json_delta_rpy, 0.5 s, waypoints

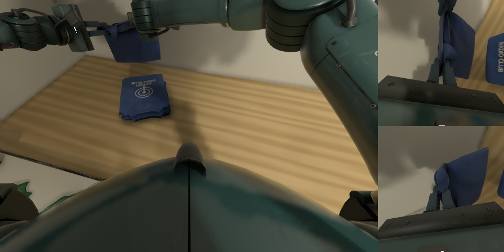R 687 159 289, 89 30 -33, -32 -7 -94, 7. L 654 291 276, 85 -46 -27, -34 -6 -94, 9. Base. Head 0 54. Camera 102 0 479, 58 0 -81, 0 -100 0

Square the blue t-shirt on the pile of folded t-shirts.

{"right": {"position": {"x": -111.4, "y": -20.4, "z": -154.6}, "rotation": {"roll": -0.4, "pitch": 1.6, "yaw": -1.7}, "grip": 0.00}, "left": {"position": {"x": -110.5, "y": -20.6, "z": -149.4}, "rotation": {"roll": -0.6, "pitch": 1.4, "yaw": -1.5}, "grip": 0.05}, "base": {"forward": 0.2, "left": 0.1, "turn_left": 0.0}}
